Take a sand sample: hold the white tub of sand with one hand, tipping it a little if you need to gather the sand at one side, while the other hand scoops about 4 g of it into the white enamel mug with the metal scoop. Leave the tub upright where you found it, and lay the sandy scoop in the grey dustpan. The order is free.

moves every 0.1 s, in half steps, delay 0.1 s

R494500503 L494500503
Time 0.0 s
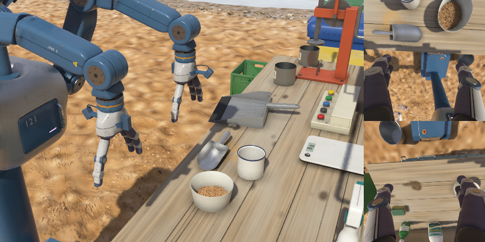C529 R461635442500600500546500589126t500425646i512574647m488574647e384559477 L502635515500600500455500411126t500575645i512426647m488426647e427556553

R497492505 L496490501
R496478503e536500467 L496476501e541506480
R496462503e536482467 L496462503e541488480
R494452503e534474467 L496452503e541480480
R495452505e534476467 L496452503e541482480
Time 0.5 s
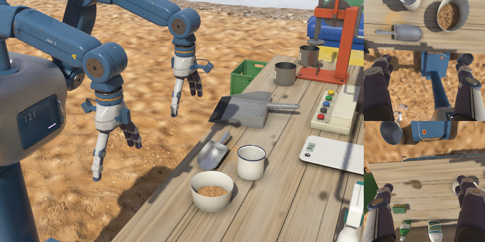C529 R461629442500600500546500589126t500425646i512574647m488574647e384555477 L502630515500600500455500411126t500575645i512426647m488426647e427552553

R497458505e536478467 L496460501e541482478
R496476503e539488468 L496478501e543494478
hold
hold
hold
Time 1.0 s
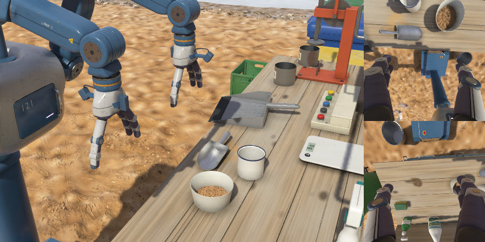C529 R461622442500600500546500589126t500425646i512574647m488574647e384546477 L502623515500600500455500411126t500575645i512426647m488426647e427543553

hold
hold
R500504502506506501500 L504502509496508499500t500488500i500512500m500512500
R508514500515512501500 L513512516492516500500
R518524499525520501500 L523524524487524498500t500489500i500511500m500511500
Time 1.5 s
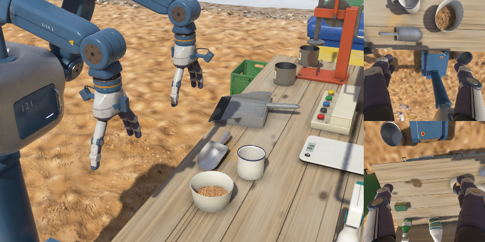C529 R462623442500600503549497587126t500425646i512574647m488574647e385546476 L503623516500600498451498413118t500568646i512433647m488433647e428544554

R526534499531528504500 L533534532483532497500t500493499i500510499m500510499
R535546503538536505500 L540544541479542496500t500494500i500511500m500511500
R540556509544544506500 L548550550475550495500t500494500i500511500m500511500
R545560514544548508500 L551556555474554491500t500494500i500512500m500512500
R547560520542548508500 L550558558473554489500t500493500i500512500m500512500
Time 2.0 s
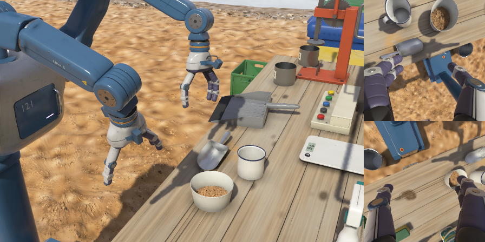C529 R473637444502592540577473557126t500425646i512574647m488574647e397556454 L516637527498597476419485443087t500556646i512451647m488451647e443551575

R545560522542548508500 L546558558473552489500t500492500i500505500m500505500
R545560524543550510500 L542558561473552487500t500491500i500505500m500505500
R548560525541550510500 L538560562473552485500t500491500i500504500m500504500
R548562527541552512500 L537562564472552483500t500496500i500501500m500501500
R548560527541550512500 L535564565472550481500t500496500i500506500m500506500
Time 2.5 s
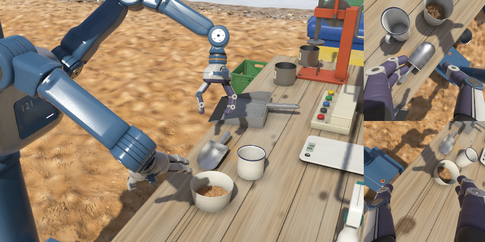C529 R488653450519571568596471504126t500425646i512574647m488574647e408572443 L528653541492588453401487493067t500544646i512460647m488460647e457569592

R548560527541548512500 L529564566472548479500t500497500i500501500m500501500
R548558525539548513500 L525562565473546477500t500493499i500506499m500506499
R546556526539548513500 L518560562475544476500t500484497i500511498m500511498
R539550525535542512500 L510554553477538478500t500499500i500498500m500498500
R533540522528534509500 L504544544480530479500i500495501m500495501
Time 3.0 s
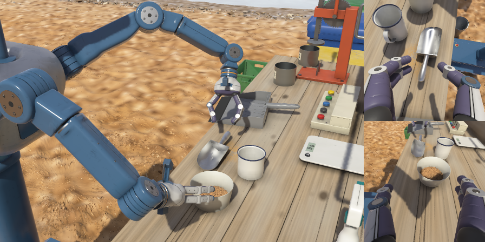C529 R501668456540551576591490459126t500425646i512574647m488574647e414585440 L535669555485577438406508532048t500533644i512468646m488468646e466586596

R521526516520526506500 L500532533487522484500
R511514512513518504500 L494520523492514491500
R502504508506508501500 L490506512497506496500
L489498506500500498500t500501500
hold
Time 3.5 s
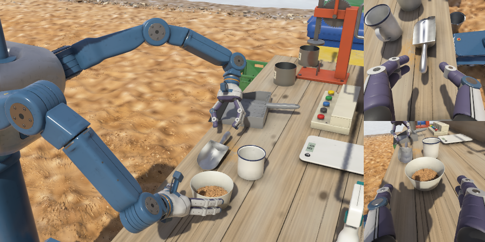C529 R506673458551543575583501444126t500425646i512574647m488574647e417593441 L537676561482572433413520545061t500540646i512461647m488461647e470598595

hold
hold
hold
R493496505
R493494505 L489494504
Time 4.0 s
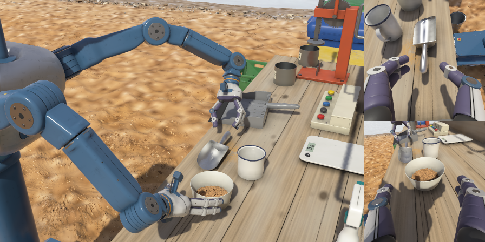C529 R506673458551543575583500444126t500425646i512574647m488574647e417593441 L537676561483572433413520544061t500540646i512461647m488461647e470598595

hold
hold
hold
R505506515 L491506498502498500500t500495500i500505500m500505500
R514514530 L489516488
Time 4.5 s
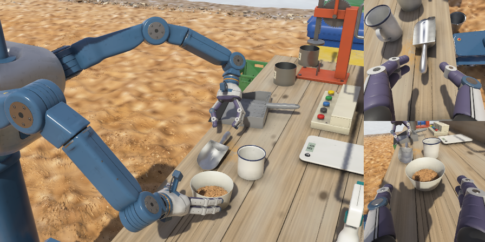C529 R506673458551543575583500444126t500425646i512574647m488574647e417592441 L537676561483572433413520544061t500540646i512461647m488461647e470598595

R522520541502500498500 L488522482502496498500t500495500i500505500m500505500
R524522542 L488524482t500495500i500505500m500505500
R520520543 L487522484t500495500i500505500m500505500
R518516539 L487518484t500495500i500505500m500505500
R515514536 L488514488t500495500i500506500m500506500
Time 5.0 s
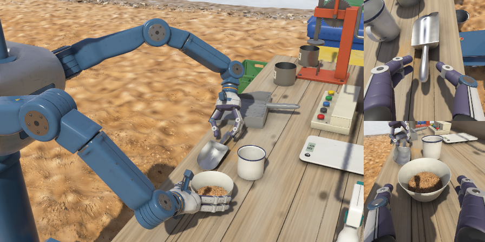C529 R514680469551542575583500444126t500425646i512574647m488574647e422602447 L536683554484573433412521543044t500531646i512470647m488470647e471598592

R513514536 L490510492t500495500i500506500m500506500
R511512535 L491504498t500495500i500506500m500506500
R506508529 Lt500495500i500506500m500506500
R500502520 Lt500495500i500506500m500506500
Lt500495500i500506500m500506500
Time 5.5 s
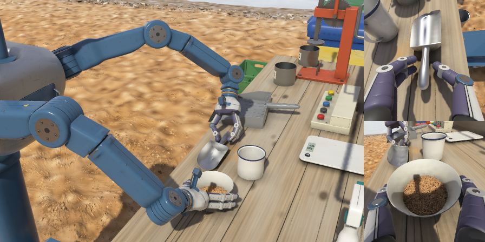C529 R519684476551542575583500444126t500425646i512574647m488574647e423607451 L535685552484573433412521543030t500524646i512478647m488478647e472599591

Lt500495500i500506500m500506500
L493496503t500495500i500506500m500506500
Lt500495500i500506500m500506500
Lt500495500i500506500m500506500
Lt500500499i500506500m500501500
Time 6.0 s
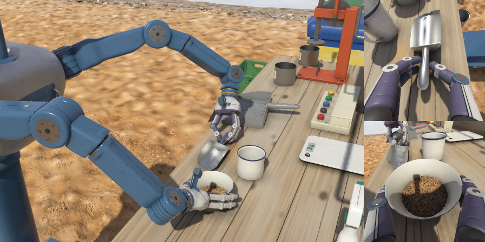C529 R519684476551542575583500444126t500425646i512574647m488574647e424607451 L535685552484573433412521543015t500518646i512486647m488485648e472599591

Li500506500m500501499
Lt500494498i500503498m500506498
Lt500487496i500506497m500510497
Lt500485495i500507496m500511496
hold
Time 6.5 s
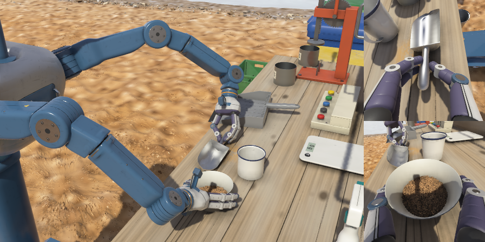C529 R519684476551542575583500444126t500425646i512574647m488574647e424607451 L535685552484573433412521543011t500516645i512490646m488486647e472599591

Lm500512495
hold
Rt500505500i500494500m500494500
Rt500512500i500488500m500488500
Rt500511500i500489500m500489500
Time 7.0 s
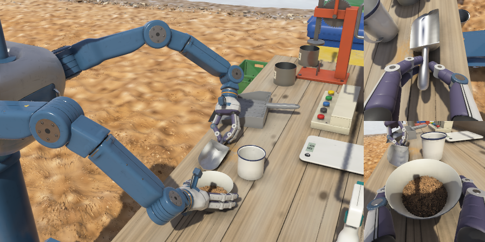C529 R519684476551542575583500444124t500428646i512570647m488570647e424607451 L535685552484573433412521543011t500516645i512490646m488486647e472599591

Rt500510499i500489499m500490499
Rt500497500i500502500m500489500
Rt500497501i500499501m500501500
Rt500503502i500496501m500500501
Rt500511503i500491502m500499501
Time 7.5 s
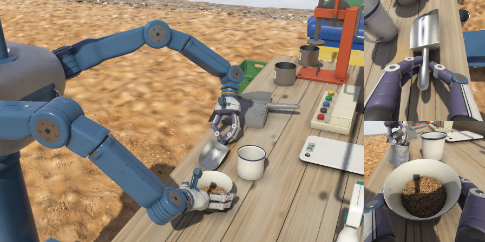C529 R519684476551542575583500444114t500431646i512564647m488560647e424608451 L535685552484573433412521543011t500516645i512490646m488486647e472599591

Rt500511502i500490501m500493501
Rm500492501
Rt500510502i500488502m500491501
hold
hold
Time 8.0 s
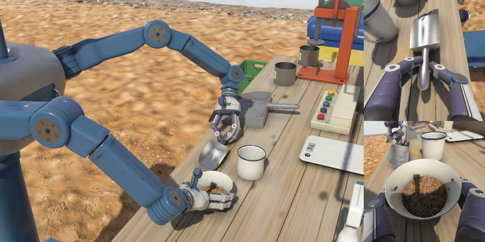C529 R519684476551542575583500444108t500435646i512562647m488558647e424607451 L535685552484573433412521543011t500516645i512490646m488486647e472599591

Ri500490501 L493480505
L491466504
L487458494500498500500
L480456481496498503500
L474450468493500505500t500487495m500513495
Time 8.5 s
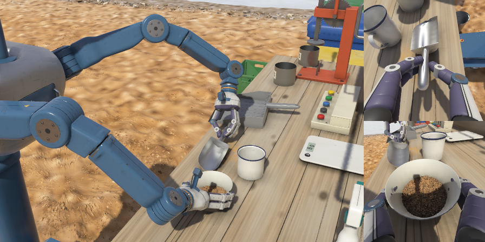C529 R519684476551542575583500444108t500435646i512561647m488558647e424607451 L534679551484572433412521543010t500516645i512491646m488486647e470595592

L469446455491500506500t500485494i500507497m500514494
L468444451489498506500t500484493i500507497m500515494
L466440452489498506500i500507497
L467430468488500502500m500516493
L471420485490500500500i500506498
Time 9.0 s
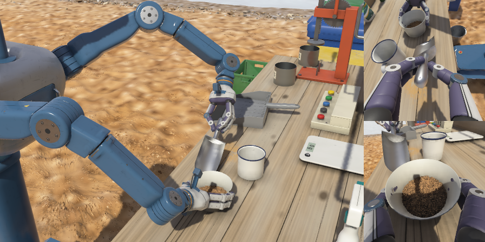C529 R519684476551542575583500444108t500435646i512561647m488558647e424607451 L527663536481564426412522541007t500514645i512493645m488486647e465582594

L475408488489498494500
L478408482491496487500
L482418459494492481500
L484436436497488476500
L486466425505488475500
